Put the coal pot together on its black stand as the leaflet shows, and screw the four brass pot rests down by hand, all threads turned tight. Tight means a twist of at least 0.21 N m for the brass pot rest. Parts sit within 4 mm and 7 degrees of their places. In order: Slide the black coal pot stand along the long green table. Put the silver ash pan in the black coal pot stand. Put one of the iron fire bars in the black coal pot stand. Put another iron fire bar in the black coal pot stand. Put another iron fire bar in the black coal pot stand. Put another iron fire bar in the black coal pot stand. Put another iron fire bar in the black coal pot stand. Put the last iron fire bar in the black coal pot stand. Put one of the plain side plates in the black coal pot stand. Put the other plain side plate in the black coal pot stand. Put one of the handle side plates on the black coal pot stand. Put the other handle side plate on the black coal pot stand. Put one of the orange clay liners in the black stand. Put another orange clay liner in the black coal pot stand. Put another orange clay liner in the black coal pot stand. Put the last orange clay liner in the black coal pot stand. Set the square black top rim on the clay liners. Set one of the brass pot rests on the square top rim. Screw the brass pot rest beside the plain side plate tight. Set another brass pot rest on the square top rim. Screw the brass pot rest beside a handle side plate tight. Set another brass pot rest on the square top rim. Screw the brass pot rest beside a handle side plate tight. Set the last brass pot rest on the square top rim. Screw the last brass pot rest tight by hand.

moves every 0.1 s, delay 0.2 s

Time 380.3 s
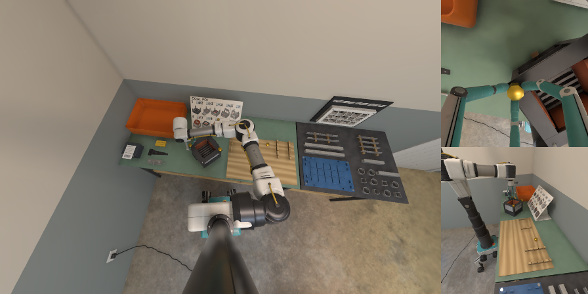C567 R442755361500600500579500438025t500482700i518510700m485509699e532669342

R500499498500578499500t500513496i481494494m515491494e499508498
R499499498500578499500t500514496m516492494
R499499497500578500500
R499499497500578500500
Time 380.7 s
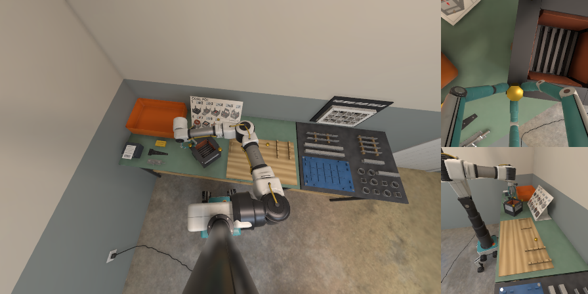C567 R442755361500600500504500400024t500482699i517510699m484508699e532671342

R499498497500578500500e500512497
R499498497500578500500
R498498497500578500500
R498498497500578500500e499513496
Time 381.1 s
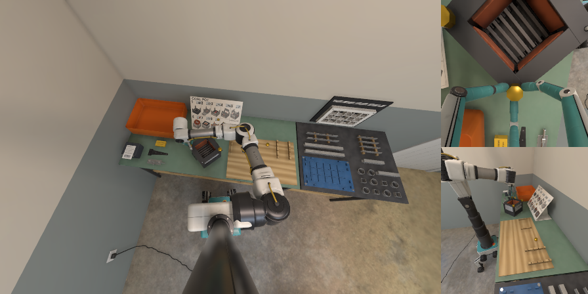C567 R442755361500600500426500433024t500482699i516511699m484508699e532675341

R498499497500578500500
R498498497500578500500
R497499497500579500500
R497498497500579501500m518493494e498515495
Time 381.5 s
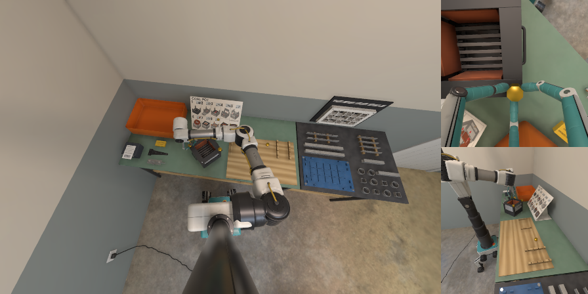C567 R442755361500600500401500514024t500483699i516511699m484508699e532680339

R497498497500578500500
R497498498500578500500
R497499498500578500500
R497498499501578500500
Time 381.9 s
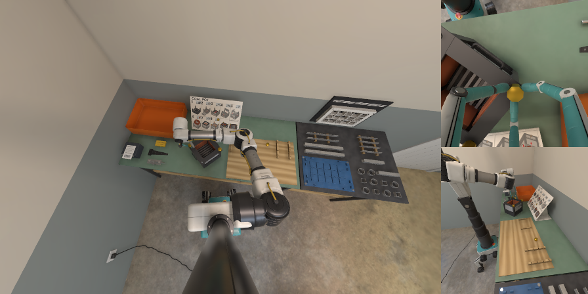C567 R442755361500600499448501585024t500483699i516512699m484509700e531685338

R498498499501578500500
R498498499501578500500e494520490
R498498499501579500500
R498499499500579500500
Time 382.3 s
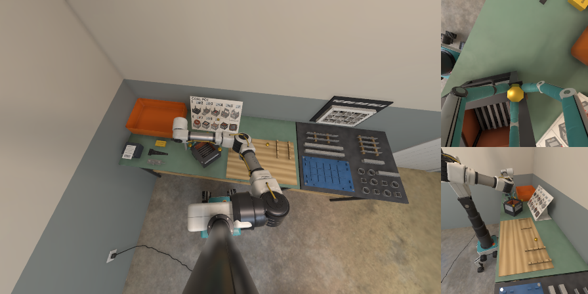C567 R442755361500600500532500595024t500483699i516512699m484509700e529693334

R499499499500575500500t500509497i488493496m514494495e491520487
R499499499500556500500t500503499i496498499m505498499
R499498499501534499500t500499500i500501500m499500500
Rt500498500i500501500m498500500
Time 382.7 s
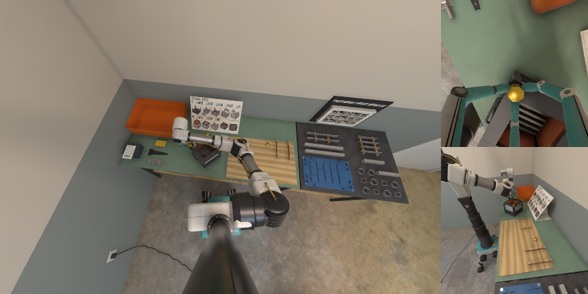C567 R442755361499600499591501541025t500483699i517512700m484510700e527699330

R500499499t500498500i500501500m498500500
R500499499500502500500t500498500i501501500m498500500
Rt500495500i504502500m496502500
Rt500495500
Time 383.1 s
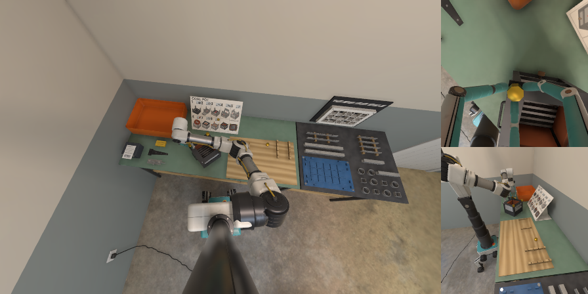C567 R442755361500600500596500528030t500480699i518513700m481511700e526700330

Ri502500499m498501499
R499500498500486500500i500498499
R499499498500463500500
R499499499500441500500i500499500
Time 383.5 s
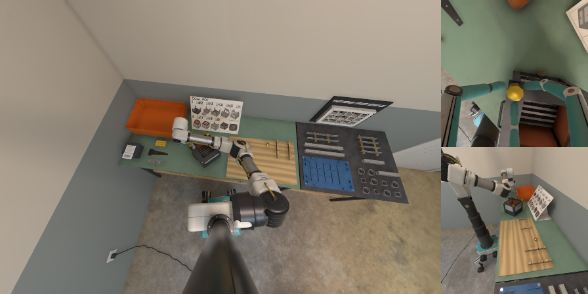C567 R442755361500600500595500531037t500475699i521513699m478512699e527700330

R499499499500429500500e508477514
R499499499500424500500
R500499499500422500500
R500499499500421500500
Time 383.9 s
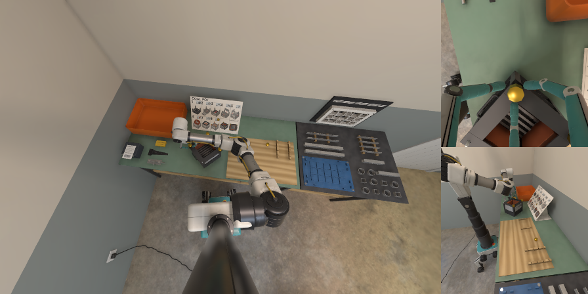C567 R442755361500600500552500585037t500475699i522512699m478512699e529694334

R499499499500421500500e505477511
R499499499500422500500
R500498499500422500500
R500499499500422500500
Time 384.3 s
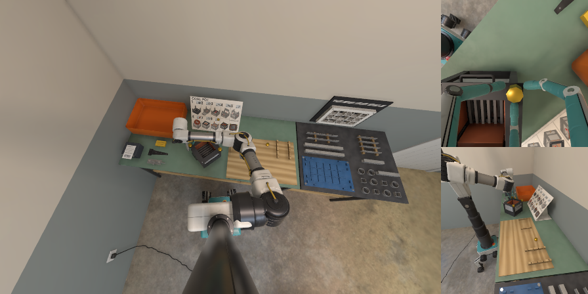C567 R442755361500600500467500594037t500475699i522512699m478512699e531687337

R500499499500421500500
R499499499500421500500e500480507
R499499499500421499500
R499499499500421499500
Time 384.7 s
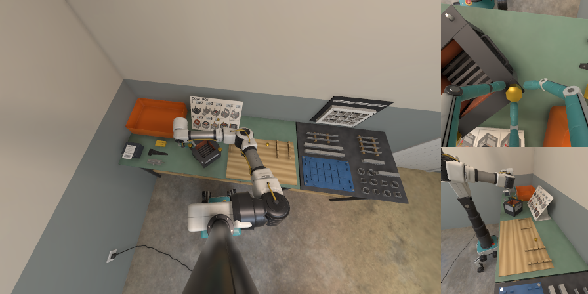C567 R442755361499600500406499534037t500475699i522512699m478512699e532681339

R499499499500421500500
R499499498500421500500
R499498499500421500500
R499499498500421500500e498486503
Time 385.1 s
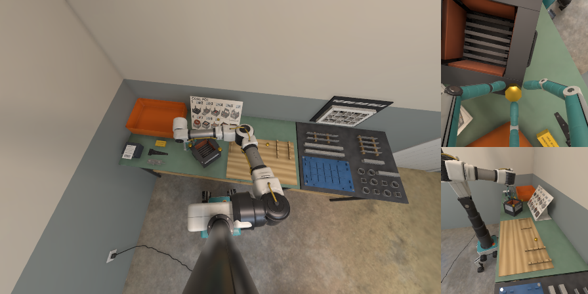C567 R442755361500600500414500449037t500475699i522512699m478512699e532676341

R499499499500421500500
R499499499500422500500
R499499499500422500500
R499498499500421500500
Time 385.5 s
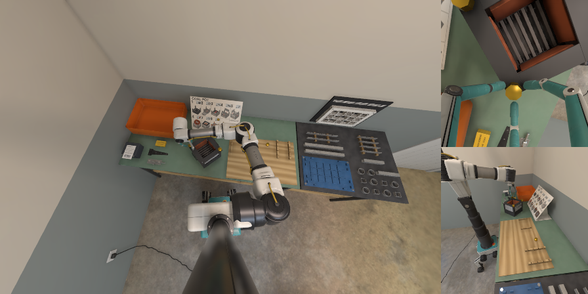C567 R442755361500600500486500401037t500475699i522512699m478512699e532672342

R499499499500421500500e499488502
R500499499500421500500t500505500i496498500m504498500
R499499499501421500500
R500499499500434500500t500505500i496498500m504498500
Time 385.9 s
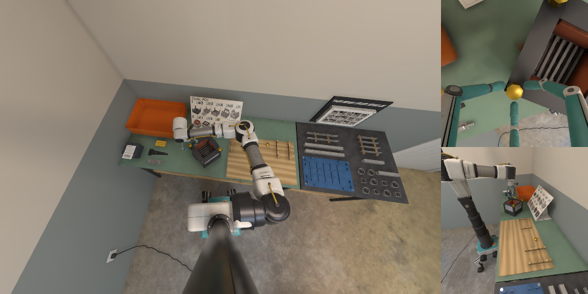C567 R442755361500600500567500426035t500477699i521512699m479512699e531668342

R499499499500458500500t500505500i501500500m504498500
Rt500500499
Rt500499500m504498500
Rt500508498i491494498m508496498
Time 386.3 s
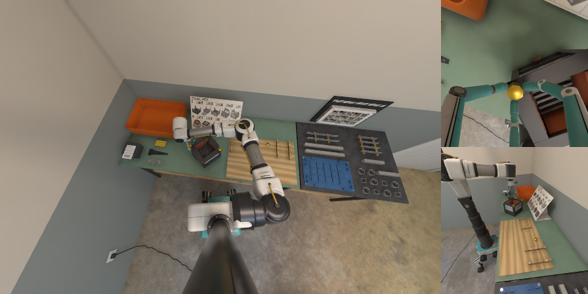C567 R442754361500600500597500475028t500481700i520512699m483509699e531667343

Rt500520494i476486491m522488491
R499499499500504500500t500525491i470483488m528484487
R499499499500524500500
R500499499500548500500t500522492e500502500
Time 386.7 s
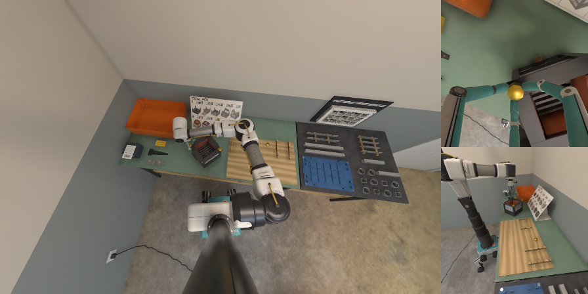C567 R442754361500600500597500475024t500483699i518511699m485508699e531667343

R500499499500566500500i471483487m527484487
R500499499500575500500
R500499498500578500500t500526490i467482485m531482485
R500499498500579500500t500529488i464480482m535480482
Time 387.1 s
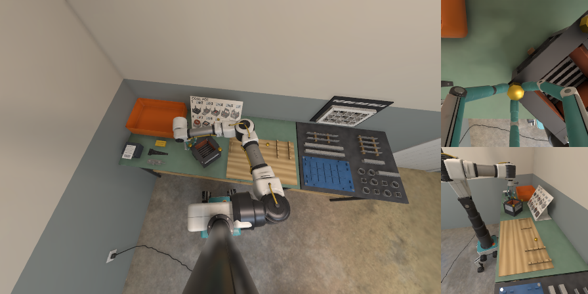C567 R442754361500600500565500424023t500483699i518510699m486508699e532668342

R500499497500579499500t500532486i460478479m538479479e500511497
R500499497500579499500i461478480
R500499496500579500500i461477480m539479479
R500499496500579500500e499510498
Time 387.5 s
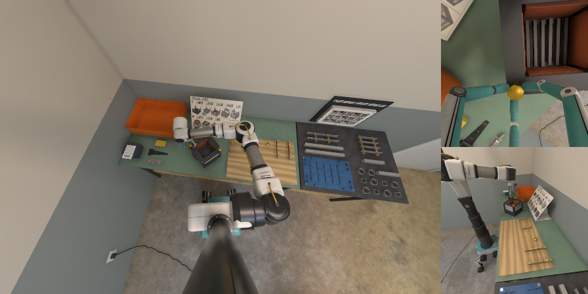C567 R442755361500600500482500402023t500483698i517511699m485508699e532672341

R500499496500579500500
R499499496500578500500
R498499495500578500500
R498499495499579500500
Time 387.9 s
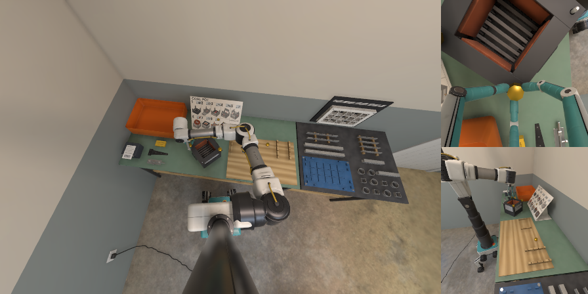C567 R442755361500600500412500452023t500483698i517511699m485508699e532676341

R498499496499579500500e498515495
R497499496500576500500e497514495
R497498496500563500500t500531488m539480480e496511496
R496498496500549500500m540480479
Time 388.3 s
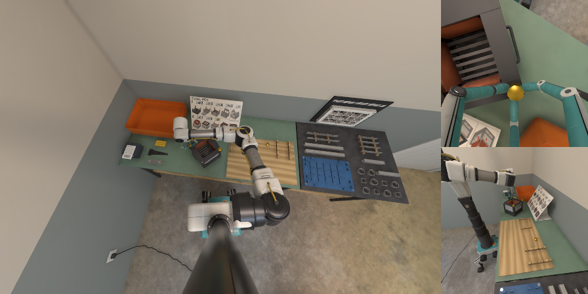C567 R442755361500600500407500537023t500484698i517511699m485508699e532681339

R496499497500538500500
R496499497500533500500
R496498497500531500500m538478480
R496498497500530501500i459480480
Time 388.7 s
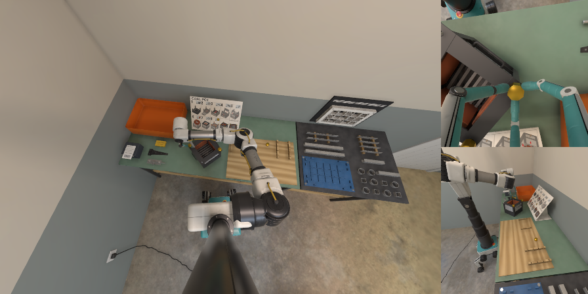C567 R442755361501600500437500577023t500484698i519509699m487510699e531684338

R495498497500530501500i458481480m536476480
R495498497500529501500
R495499497500524500500
R495498497500518500500i457482480m536475480
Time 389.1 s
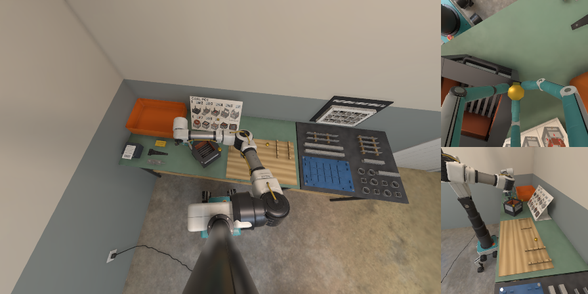C567 R442755361500600500466500594023t500484698i519509699m487510699e530687337

R495498498500513500500t500530488m535474480
R498499499500496500500i456484480m534473480
hold
Ri455485479m534472480
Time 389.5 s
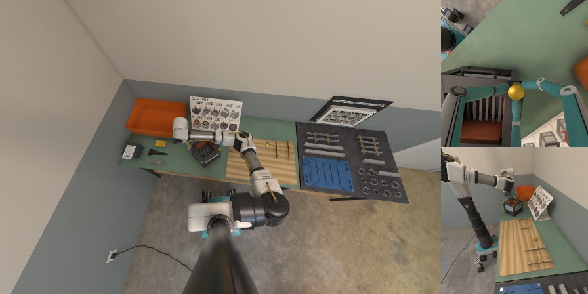C567 R442755361501600500480500598023t500484698i520508699m488511698e530688337

R498499499
hold
Rt500517494i474491491m520485491
R498498499t500502500i498499500m502499500
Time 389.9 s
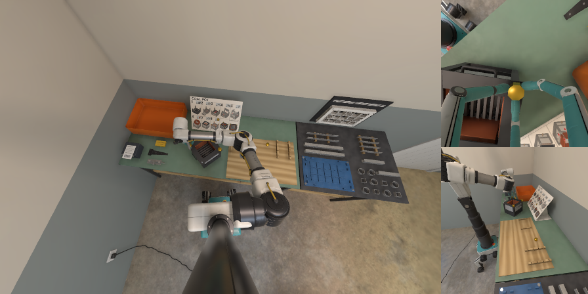C567 R443755361501600500474500596023t500484698i519510699m487510699e530688337

Rt500499500i501500500m499500500
Rt500499500i501501500m499500500
Rt500499499m499500499
Rt500498500i501502500m499501500
R499496499t500498500i502502500m498501500
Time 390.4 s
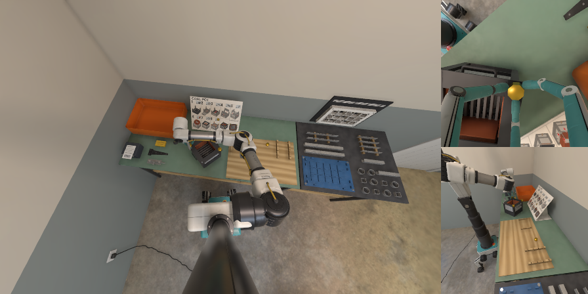C567 R443755361500600500474500596028t500481699i521510700m485511699e531688337

R499490499t500498500i501501500
R502484499500499500500t500496500i502501500m495502500
R505479499500498500500t500495501m494502500
R515479500500494500500i501501500
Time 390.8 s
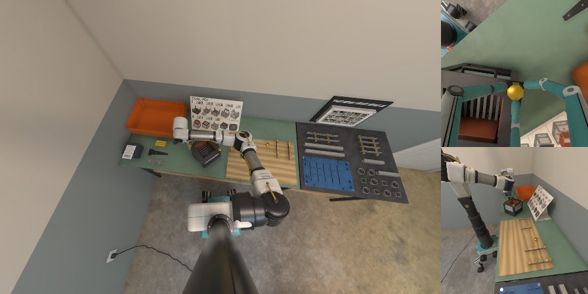C567 R443753361500600500474500596033t500478698i522512700m483512699e531687337

R528482502500487500500t500498501
R543486504500481500500t500499500
R556491505500476499500t500499500e554492507
R562494505500473499500e561492504
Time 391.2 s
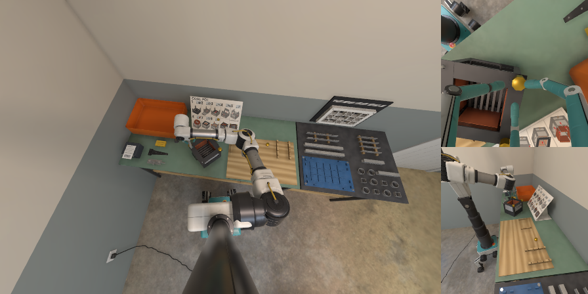C567 R449747362500600500465500594041t500474700i524513700m477514699e540685339

R565497505500472499500m499499500e563491501
R566499505500471500500
R566501506499471500500
R566502506499471499500
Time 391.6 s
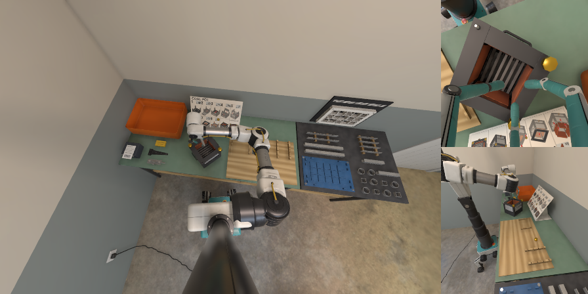C567 R469745364500600501439499579041t500473700i524513700m477514699e560682340

R565503506499471499500
R565503506500471499500
R565504505500471500500
R566505505500472500500
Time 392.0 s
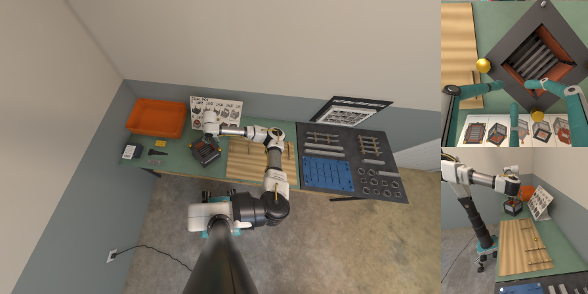C567 R490746366500600500417500555041t500473700i524513700m476513699e579680336

R566506505500472499500
R566507506500471499500
R565507506500471499500e549488472
R565508506500471499500e547487470
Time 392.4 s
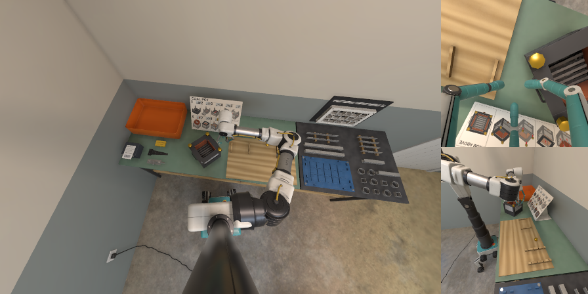C567 R511748368500600500403500526041t500473700i524513700m476513699e597678328

R565508506500471500500
R565509505500471500500
R566510505500472500500
R565511505500472499500
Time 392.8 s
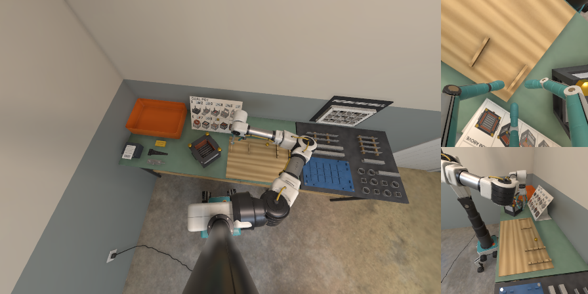C567 R533752370500600500400500494041t500473700i524513700m476513699e611674318

R565511506500472499500
R565512506500471499500
R565513506500471500500
R564515506500471500500
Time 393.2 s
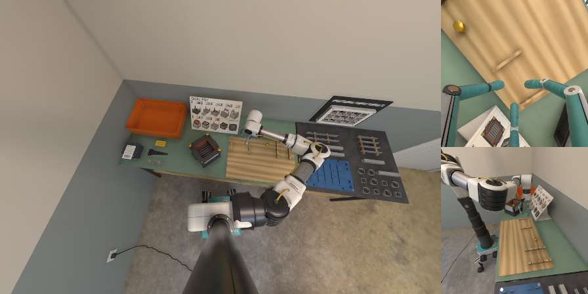C567 R554756372500600500407500463041t500473700i524513700m476513699e621672308

R564516506501472500500e519493475
R563519505501472499500e516493478
R563521505501472499500
R559525505500474499500
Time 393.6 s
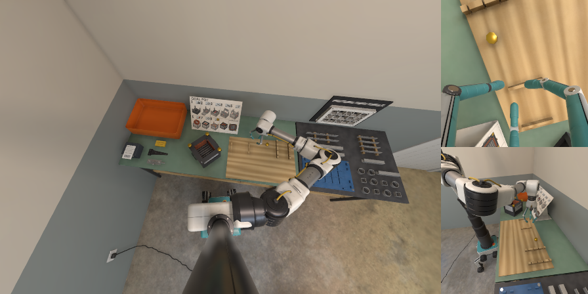C567 R575761375499600500424499435041t500473700i524513700m476513699e627670299

R553528505500477500500
R541528503500482500500
R527525501501488500500
R514518500501493499500
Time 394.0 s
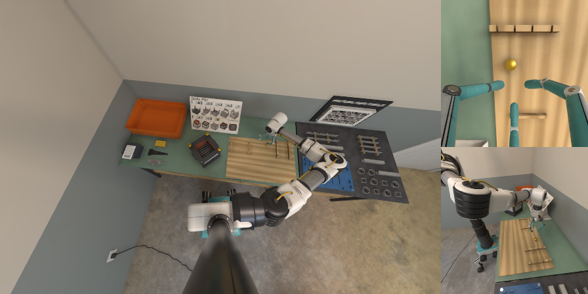C567 R594770377499600499445499416041t500473700i524513700m476513699e629670296

R506510500
hold
hold
hold
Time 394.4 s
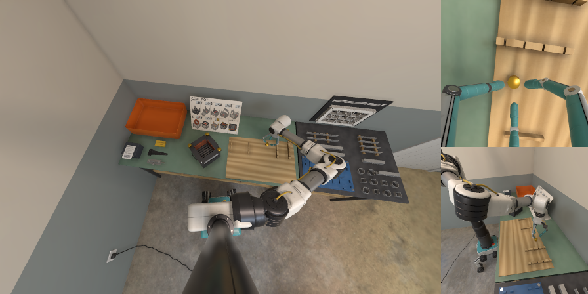C567 R599776377500600500452500412041t500473700i524513700m476513699e629671295

hold
hold
R498498499
hold
R498497499
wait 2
